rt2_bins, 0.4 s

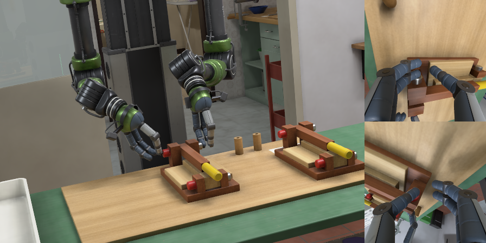R 436 -124 82, 15 47 -87, -86 -38 -35, 22, tips 0 -19 144, 12 21 147, -12 21 147. L 466 26 90, 26 1 -97, 97 1 26, 15, tips 0 17 145, 12 -15 146, -12 -15 147. Base. Camera 2006 -485 586, -93 27 -26, 30 95 -12

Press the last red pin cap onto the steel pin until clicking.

0 128 131 128 128 128 128 194 128 125 129 128 128 128 128 128 128 128 125 128 128 128 128 225 128 128 128 128 128 128 128 128 128 128 128 128
